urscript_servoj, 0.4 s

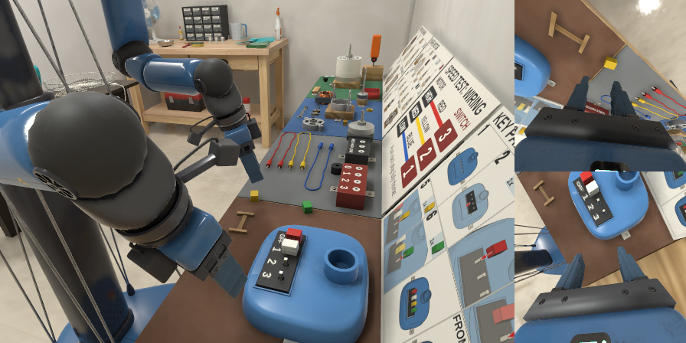R joints 15 3 100 25 -101 99, 472 -226 149, 14 39 -91, 95 -33 0, 61. L joints -25 -11 106 -14 -84 52, 401 122 90, 28 13 -95, -45 90 -1, 42. Torso joints 831. Base. Camera 626 -473 443, -30 82 -49, 95 32 -5
servoj([0.2639, 0.0573, 1.7475, 0.4322, -1.7554, 1.7311]) # right
rq_move(90) # right
servoj([-0.4428, -0.1900, 1.8460, -0.2405, -1.4584, 0.9094]) # left
rq_move(142) # left
set_torso([0.831])
set_base([0.000, 0.000, 0.0000])

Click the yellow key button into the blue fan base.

servoj([-0.4360, -0.2681, 1.7878, -0.2859, -1.2511, 0.8379]) # left
set_base([0.000, 0.000, 0.0003])
